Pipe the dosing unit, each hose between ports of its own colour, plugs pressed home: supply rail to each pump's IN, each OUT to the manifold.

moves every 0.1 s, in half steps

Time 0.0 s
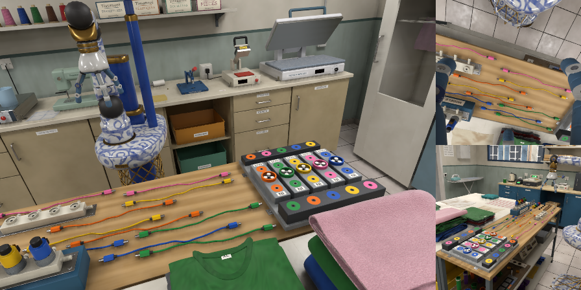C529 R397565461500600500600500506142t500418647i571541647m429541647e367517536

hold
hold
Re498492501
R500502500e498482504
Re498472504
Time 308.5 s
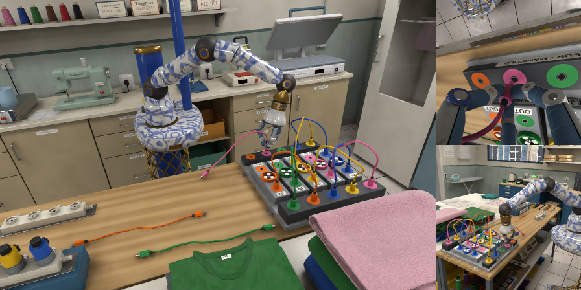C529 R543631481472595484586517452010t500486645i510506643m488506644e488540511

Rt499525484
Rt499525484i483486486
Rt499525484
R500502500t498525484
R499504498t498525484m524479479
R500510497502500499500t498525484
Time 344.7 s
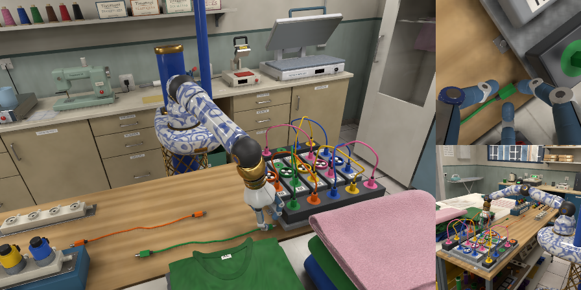C529 R527645390524597505565488425030t500477647i520511647m480511646e470562452

R501524489
R502518496497500500500
R500512500t500503500i497499500m502499500
R497506500t500505500i495497500m504498500
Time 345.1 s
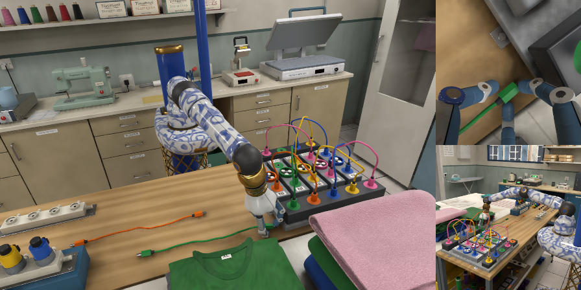C529 R527649388524597504565487425030t500477646i520512647m480511646e471565452

Ri499500500
R496506498t500505500m504498500
Rt500504500m504498500
R494506500t500501499i495497498m501500499
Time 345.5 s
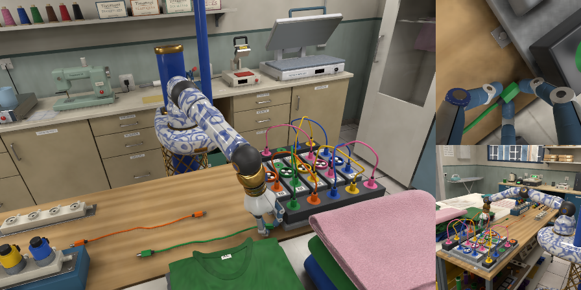C529 R527649388524597504565487425024t500483647i522512647m485509646e470565451

hold
R496506498
hold
R497506500502500499500
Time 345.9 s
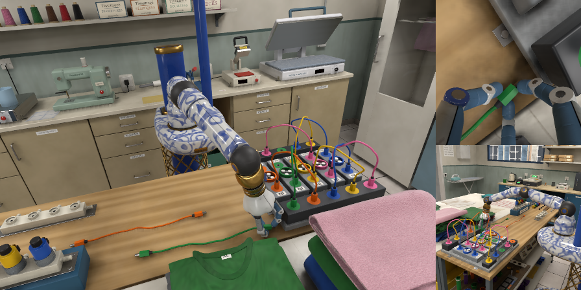C529 R526649388524597504565487425023t500483646i520511646m484509646e470565451

R498506501502500496500
R497504500504500489500
R494504500504500480500
R494506500506500471500
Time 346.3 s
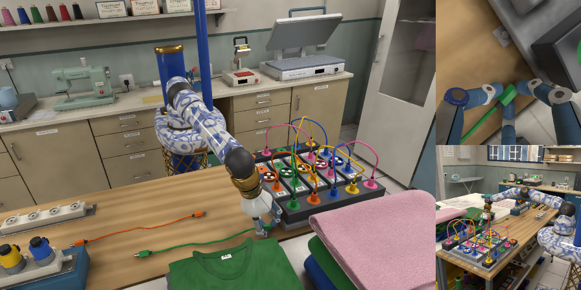C529 R526649388532595506564483425021t500483645i518510646m484510646e466566450

R494506500508500464500
R496506498508500461500
R496506498508500461500
R496506498507500459500
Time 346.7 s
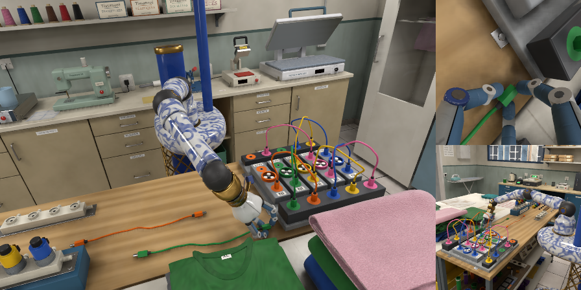C529 R525649388552585511559473424021t500484645i518510646m484510645e454572448

R496506498507500459500
R497506500507500462500
R497506500507500465500
R497504500505500472500
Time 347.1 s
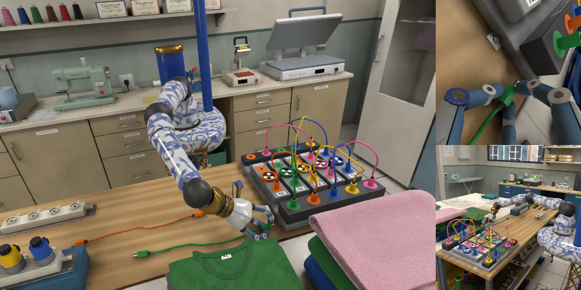C529 R525649388575565515549462422020t500484645i517510646m485510645e446582448

R498504501504500480500
R500502500502500490500
hold
hold
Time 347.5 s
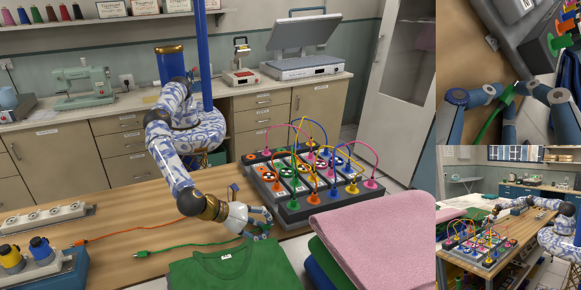C529 R524649388580558516546459421019t500484645i516509645m485510645e444587448

Rt500502500i496498499m503495499
Rt500513494i482490490m517488490
Rt500516492i479488487m520486487
Rt500517491i483490489m520487486
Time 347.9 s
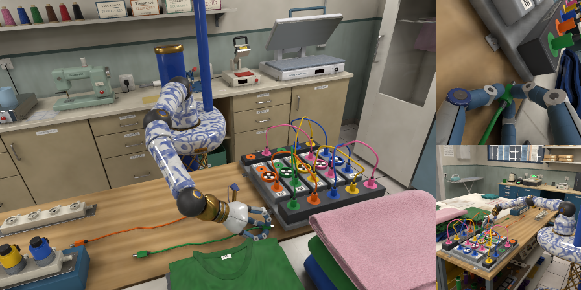C529 R525649388580558516546459421011t500486645i510506643m487508645e444587448

R501496502t500517491m521486486
R501484502t500518490i484490489m521486485
R500470500i483490489m522485485
R500458500t500519489i482489488m523484484
